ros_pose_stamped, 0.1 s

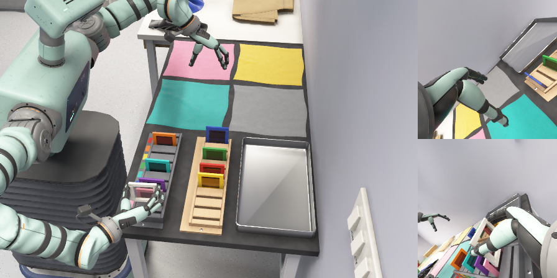R 383 -268 132, -1 100 0, 100 1 0, 64, tips 12 2 106, 17 78 106, 3 79 105. L 500 136 233, 0 0 -100, -100 0 0, 81, tips 13 10 103, 18 -89 104, 3 -90 105. Base. Camera 628 -935 973, -8 71 -70, 99 11 0
right_pose: {position: {x: 0.3833, y: -0.2679, z: 0.1315}, orientation: {x: -0.499, y: -0.501, z: -0.498, w: 0.502}}
right_gripper: {position: 0.0643}
right_thumb: {thumb_x: 0.0123, thumb_y: 0.0020, thumb_z: 0.1060}
right_index: {index_x: 0.0172, index_y: 0.0784, index_z: 0.1064}
right_middle: {middle_x: 0.0034, middle_y: 0.0794, middle_z: 0.1053}
left_pose: {position: {x: 0.5000, y: 0.1359, z: 0.2326}, orientation: {x: 0.707, y: -0.707, z: -0.001, w: 0.001}}
left_gripper: {position: 0.0806}
left_thumb: {thumb_x: 0.0127, thumb_y: 0.0103, thumb_z: 0.1033}
left_index: {index_x: 0.0178, index_y: -0.0890, index_z: 0.1043}
left_middle: {middle_x: 0.0034, middle_y: -0.0895, middle_z: 0.1052}
base: {forward: 0.0000, left: 0.0000, turn_left: 0.000}

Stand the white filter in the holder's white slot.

right_pose: {position: {x: 0.3834, y: -0.2678, z: 0.1087}, orientation: {x: -0.500, y: -0.501, z: -0.497, w: 0.502}}
right_gripper: {position: 0.0495}
right_thumb: {thumb_x: 0.0136, thumb_y: 0.0303, thumb_z: 0.1045}
right_index: {index_x: 0.0166, index_y: 0.0560, index_z: 0.1062}
right_middle: {middle_x: 0.0036, middle_y: 0.0709, middle_z: 0.1055}
left_pose: {position: {x: 0.4998, y: 0.1362, z: 0.2327}, orientation: {x: 0.708, y: -0.707, z: -0.001, w: 0.000}}
base: {forward: 0.0002, left: 0.0000, turn_left: 0.000}
